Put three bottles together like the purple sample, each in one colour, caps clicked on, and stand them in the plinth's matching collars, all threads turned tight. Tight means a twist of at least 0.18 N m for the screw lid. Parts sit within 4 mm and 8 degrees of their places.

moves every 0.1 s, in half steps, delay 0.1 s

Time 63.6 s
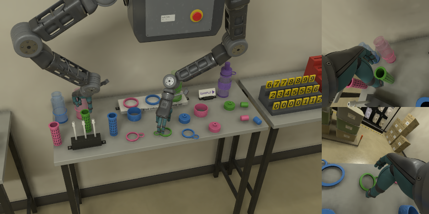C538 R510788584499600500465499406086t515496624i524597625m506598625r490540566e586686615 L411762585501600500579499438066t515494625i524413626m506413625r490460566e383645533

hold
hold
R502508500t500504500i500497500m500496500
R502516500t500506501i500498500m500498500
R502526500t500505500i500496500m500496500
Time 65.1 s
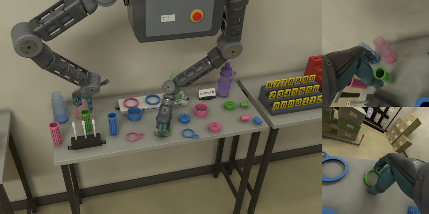C538 R510796584499600500467500406064t516507624i524585625m506586625r490541566e581688613 L411762585501600500579499438066t515494625i524413626m506413625r490460566e383645533

Ri500495500m500495500
Rt499500500i500501500m500495500
Rt500505500i500499500m500499500
R502504500t500510500i500497500m500498500r500500497
Rt500511500i500496500
Ri500495500m500496500r500500497
R502502500r500500497
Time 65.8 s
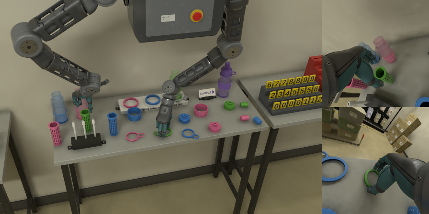C538 R510796584499600500467500406060t516508624i524583625m506583625r490541563e581688613 L411762585501600500579499438066t515494625i524413626m506413625r490460566e383645533

R502488500
R503468503500504500500r500500497
R505442515500514500500
R505428530500526502500i499495500m500495499r500501497
R508426539500534502500
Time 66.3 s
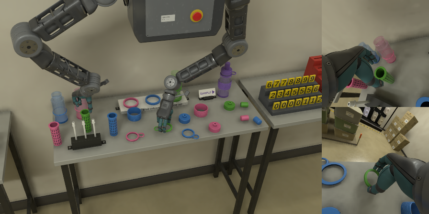C538 R511787586499600500460500408059t515508625i524583626m506583626r490541559e587686615 L411762585501600500579499438066t515494625i524413626m506413625r490460566e383645533

R508432539500538500500
R507436541500538500500r500501498
R509440543500538502500
R508440547500538502500
R507440551500536500500
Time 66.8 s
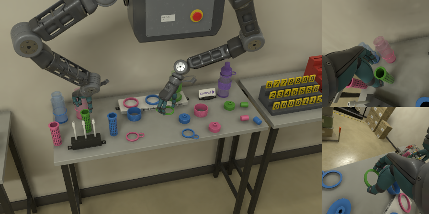C538 R513768599498600501428499431059t515508625i524583626m506582625r490542556e608678616 L411762585501600500579499438066t515494625i524413626m506413625r490460566e383645533

R506438555500536500500
R507436559498538500500
R508434565498538500500
R509432570499536498500
R507438569496536499500
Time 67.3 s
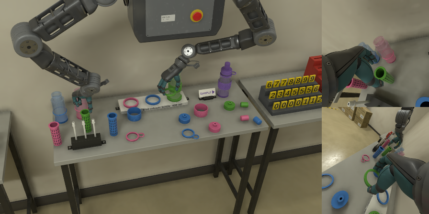C538 R514752614499600500410499457059t515508625i524583626m506582625r490542556e618672616 L411762585501600500579499438066t515494625i524413626m506413625r490460566e383645533

R506446565496538499500
R506460555498538500500
R506470545500538500500
R504480536500536500500
R503484530500536500500
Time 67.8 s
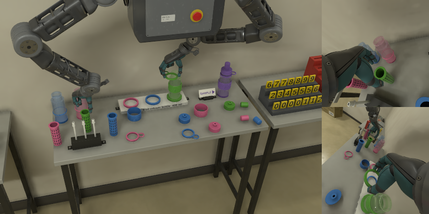C538 R516740629499600498400499492059t515508625i524583626m506582625r490542556e624667615 L411762585501600500579499438066t515494625i524413626m506413625r490460566e383645533

R504488528500538500500
R507492524500538500500
R505494524500538500500
R503494521500538500500
R504496519502536500500
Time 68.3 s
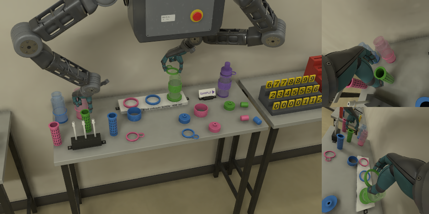C538 R517737636498600498404499527059t515508625i524583626m506582625r490542556e626668607 L411762585501600500579499438066t515494625i524413626m506413625r490460566e383645533

R504500517502536500500
R502500517500538500500
R503500515500538498500
R505502513502538499500
R505504513502538499500
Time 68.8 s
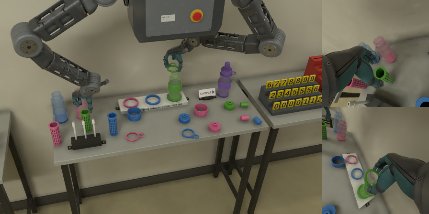C538 R518737641498600499419499559059t515508625i524583626m506582625r490542556e622673594 L411762585501600500579499438066t515494625i524413626m506413625r490460566e383645533

R503504513500536498500t501510499r500501500
R503504513500536500500
R503506513502538500500
R504506511502538499500
R503506513500536498500
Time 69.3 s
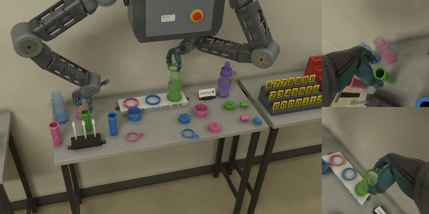C538 R519738645498600500446499584059t516508624i524583626m506582625r490543556e613679579 L411762585501600500579499438066t515494625i524413626m506413625r490460566e383645533

R503506513500536498500
R503506513500538498500
R502506511500538498500
R503508513500538498500e449510474
R505510513500536498500e453508483
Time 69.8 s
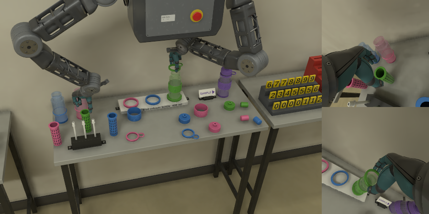C538 R520739648500600501478499598059t516508624i524583626m506582625r490543556e598682567 L411762585501600500579499438066t515494625i524413626m506413625r490460566e383645533

R503510513500536500500e465510500
R502512511500538500500e479512520
R503512513500536498500e485514527
R503516513500532498500e484512527
R502518509500522498500e489510522
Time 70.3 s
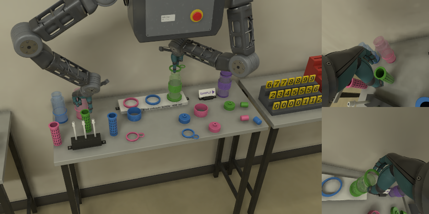C538 R521743652501600501515499599059t516508624i524583626m506582625r490543556e589686570 L411762585501600500579499438066t515494625i524413626m506413625r490460566e383645533

R501516504500514500500e496506518
R501510502500506500500
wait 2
R500500500
hold
R502504499e506500508
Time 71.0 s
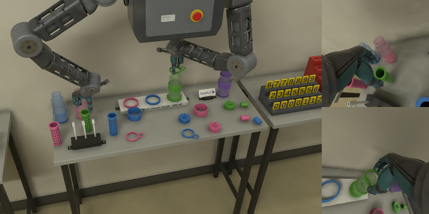C538 R521745653501600501521499598059t516508624i524583626m506582625r490543556e588687572 L411762585501600500579499438066t515494625i524413626m506413625r490460566e383645533

R502510499e511500513
R504512501e508500510
R500512500e503500505
R500512500
R500510500
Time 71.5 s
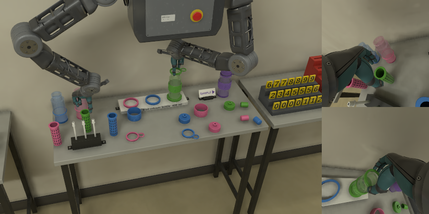C538 R522748653501600501521499598059t516508624i524583626m506582625r490543556e590687574 L411762585501600500579499438066t515494625i524413626m506413625r490460566e383645533

R500510500
R500510500
hold
hold
hold
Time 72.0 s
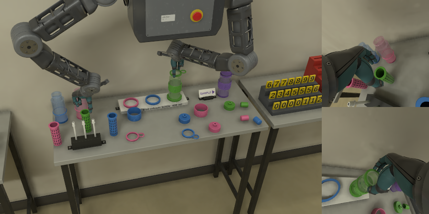C538 R522750653501600501521499598059t516508624i524583626m506582625r490543556e590687575 L411762585501600500579499438066t515494625i524413626m506413625r490460566e383645533

R498512500t501512500i499494500m500494499 L500508500t500496500i500503500m500505500
R500524500 L500518500
R500526500t500513500 L500530500t500496500i500504500m500505500
R500520500t500509500i500495499m500496499 L502536500500502500500t500496500i500504500m500504500
R500512500500502500500t500503500i500498500m500498500 L500532500t500496500i500504500
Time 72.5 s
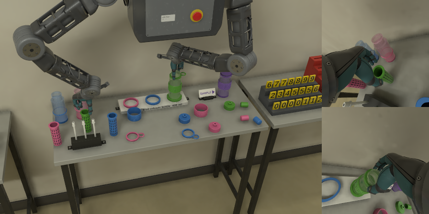C538 R521755653501600501521499598059t516509625i524583626m506582625r490543556e589687575 L411767585501600500579499438057t515490625i524417626m506418626r490460566e385648533

Rt500499500i500501500m500501500 L500524500i500501500
Rt500497500i500504500m500503500 L500512500t500493499i500503499m500505499r500500498
R500498500t500495500i500505500m500505500 L500504500t500496500i500505500m500505500r500500501
R500484498t500489500i500512500m500512500r500498504 Lt500496500i500505500m500505500r500500501
R505468497t499495500i500506500m500507500r500497506 Lt500497500i500505500m500505500
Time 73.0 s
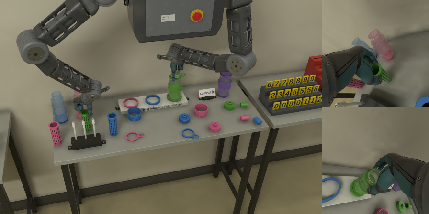C538 R521754653501600501522499597073t516502625i524590626m506589626r490543557e588687575 L411771585501600500578499438043t515483624i524423626m506425625r490460566e387652533

R528456492500502500500t499497500i500504500m500505500r500497507 Lt500496500i500506500m500505500
R555454486501506502500r500499506 Lt500496500i500505500m500505500
R579474477501510502500e567470468 Lt499501500i500505500m500499500
R593502470501512502500t500501500e573464468 Lt500499500i500501500m500501500
R598524467501512502500r500500501e568458464 Lt500494499i500502499m500503499r500500499
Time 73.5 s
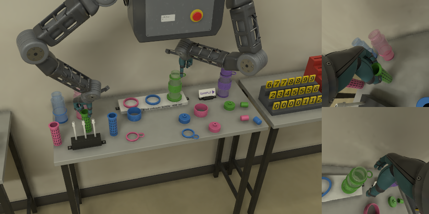C538 R535746649500600502527498596080t515499625i524594626m506594626r490540565e598683569 L411771585501600500578499438038t515482624i524429626m506428626r490460566e387652533

R594538464500512502500e559458466 L500498500t501488498i499503499m500506498r500500497
R591548463500512502500e549460472 L500484500t501491499m500504499
R590552465501512502500e545462475 L505468503i499504500m500505499r500500497
R589552469501508502500e541462483 L527452516500508500500r500500497
R592550474500504500500e541464491 L554444533500514502500i500504499
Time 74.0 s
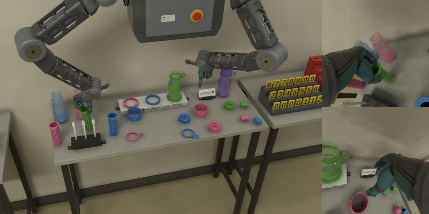C538 R560758639497600502538499593079t515500625i524594626m506594626r490540566e614672561 L412766586501600500578499437035t515479624i523429626m506429626r490460563e386649533

R594546483500498498500e543466502 L574446546500518502500r500500497
R596544491500490498500 L581452549498522500500
R598542504499480498500 L582454552498524500500r500499497
R595542514499472496500 L584456552500522502500t501490498i499504499m499505498e517536516
R582550517499472494500 L586458553500522502500t500492499r500499498
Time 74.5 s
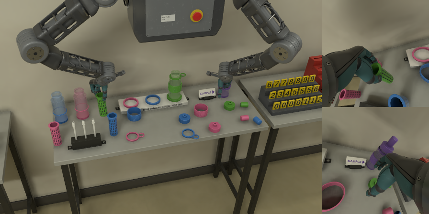C538 R586771637498600502528499596079t515500625i524594626m506594626r490540566e626662563 L433752599500600499564499423035t515480624i524429625m507429626r490459558e386652535

R564560515499478496500 L584458552500522500500r500499498
R535554508499488498500 L583456550500522500500i500504500r500499499
R514538503e487518513 L585458550500520500500
R502520500500498500500e492510508 L585458550500520500500
L582456552502520500500
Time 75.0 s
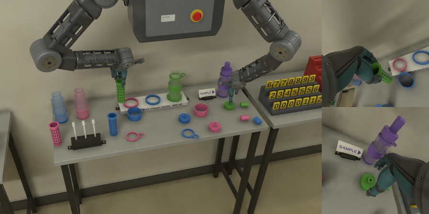C538 R598784640501600501515499599079t515500625i524594626m506594626r490540566e628664569 L456740613499600499548500412035t515480624i524430626m506429625r490458556e395664540

L583454550502518499500e543550543
L583454550500516498500e548548550
L585456550500518498500e553546553
L585458550500520498500e557542554
L585462550500520498500e558536559
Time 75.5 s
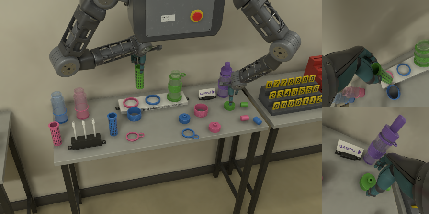C538 R598784640501600501514499599079t515500625i524594626m506594626r490540566e627664570 L479728627499600500531501405035t515480624i524430626m506429625r490458556e407678552

L585462550500522498500e561530563
L587464551500524498500e561524565
L587466551500526498500e560518567
L588470553500528498500e560512569
L588474553500530498500e560506571
